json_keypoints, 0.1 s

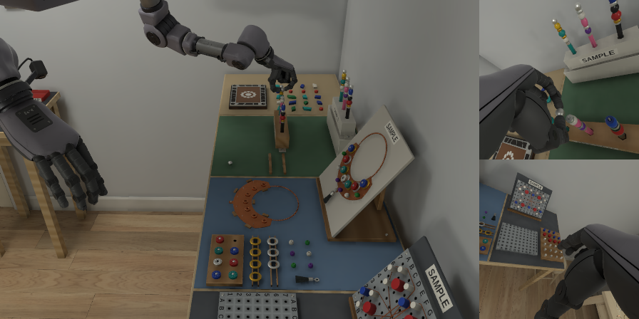R 430 -399 373, 0 0 -100, 100 0 0, 96, tips 15 -12 123, 26 105 124, 5 106 125, -16 106 122, -40 102 103. L 398 490 164, 3 3 -100, -50 -87 -4, 2, tips 15 -33 108, 22 -56 109, 5 -44 67, -12 -41 59, -27 -39 53. Base. Camera 942 -742 777, -42 72 -55, 87 49 -1
{"right": {"points": [430.3, -399.3, 493.3, 372.3, -399.3, 373.3, 488.3, -399.3, 373.3], "thumb": [15.0, -12.0, 123.1], "index": [25.9, 105.4, 124.4], "middle": [5.0, 106.3, 125.3], "ring": [-16.1, 106.2, 121.7], "little": [-39.7, 102.0, 103.2]}, "left": {"points": [395.3, 486.8, 283.9, 392.9, 480.5, 163.5, 404.0, 499.9, 164.4], "thumb": [15.2, -32.7, 108.4], "index": [21.7, -56.3, 109.0], "middle": [5.0, -43.6, 66.8], "ring": [-11.5, -41.1, 59.0], "little": [-27.5, -39.0, 53.1]}, "base": [0.0, 0.0, 0.000]}

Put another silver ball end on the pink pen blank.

{"left": {"points": [396.2, 486.5, 276.9, 394.3, 481.0, 156.6, 404.5, 498.7, 157.4], "thumb": [16.1, -35.8, 107.1], "index": [21.8, -53.6, 107.7], "middle": [5.0, -43.6, 66.7], "ring": [-11.4, -41.1, 58.9], "little": [-27.2, -39.1, 53.1]}}
